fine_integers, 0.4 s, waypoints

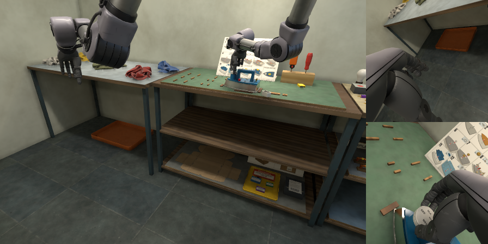R 570 -415 891, 2 3 -100, 86 -52 0, 31, tips 14 23 124, 22 68 125, 5 70 125, -12 43 55, -28 40 51. L 593 425 931, 0 0 -100, -100 0 0, 96, tips 15 12 123, 26 -105 124, 5 -106 125, -16 -106 122, -40 -102 103. Base. Camera -384 433 1141, 80 -42 -43, -47 -88 1
56961,-41542,89132,-27214,-15380,-427,3065,1433,2343,12423,2239,6835,12500,500,6980,12501,-1181,4319,5547,-2772,4001,5071,59268,42463,93053,-22217,22209,-5,9600,1503,1199,12308,2592,-10544,12443,500,-10620,12530,-1612,-10634,12168,-3973,-10203,10318,0,0,0

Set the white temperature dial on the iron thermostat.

56897,-41546,88851,-27145,-15479,-403,3249,1543,2219,12445,2239,6935,12500,500,7085,12505,-1162,4328,5549,-2742,3974,5115,59246,42478,93051,-22215,22213,-2,9600,1500,1196,12309,2592,-10542,12444,500,-10618,12530,-1612,-10634,12168,-3972,-10202,10319,-3,-2,0
